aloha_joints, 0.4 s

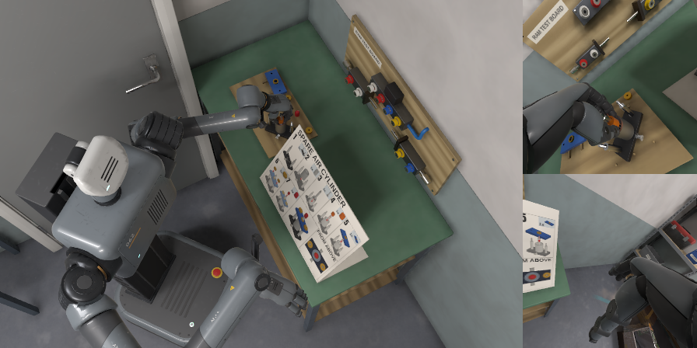R joints 71 47 -59 112 -130 90 -105, 505 1 296, 0 0 -100, 100 0 0, 96, tips 17 -13 122, 29 106 124, 6 107 125, -18 107 121. L joints -37 13 34 122 18 -63 23, 242 595 97, 0 0 -100, -64 -77 0, 14, tips 17 -31 124, 25 -62 125, 6 -62 124, -14 -43 57. Torso joints 730. Camera 621 -265 1745, -20 35 -91, 91 41 -4
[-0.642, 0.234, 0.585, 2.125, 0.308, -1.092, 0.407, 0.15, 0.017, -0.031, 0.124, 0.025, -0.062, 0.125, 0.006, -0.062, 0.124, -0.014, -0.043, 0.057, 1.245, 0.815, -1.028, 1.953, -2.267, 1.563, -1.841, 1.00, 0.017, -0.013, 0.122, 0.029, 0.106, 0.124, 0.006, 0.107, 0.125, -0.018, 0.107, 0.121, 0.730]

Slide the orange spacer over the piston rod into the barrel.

[-0.643, 0.233, 0.586, 2.126, 0.307, -1.092, 0.408, 0.15, 0.017, -0.030, 0.124, 0.025, -0.063, 0.125, 0.006, -0.063, 0.124, -0.013, -0.043, 0.057, 1.245, 0.816, -1.028, 1.953, -2.267, 1.564, -1.840, 1.00, 0.017, -0.013, 0.122, 0.029, 0.106, 0.124, 0.006, 0.107, 0.125, -0.018, 0.107, 0.121, 0.730]
